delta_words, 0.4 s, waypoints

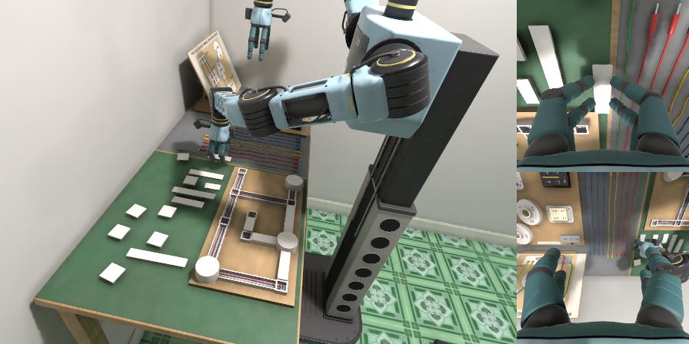R 31 298 1050, 0 100 0, -15 0 -99, 112, tips 19 -66 131, 19 66 131, -19 66 131, -19 -66 131. L -74 620 866, 0 100 0, 18 0 98, 19, tips 19 17 130, 19 -18 131, -19 -18 131, -19 17 131. Base. Camera 658, 6 62 79, 99 -10 0

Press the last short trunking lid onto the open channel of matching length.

R right 0 tipaway 0 L right 9 up 38 near 15 ccw 16 close 15t500480491i500531483m500531483r500470483 B500500500
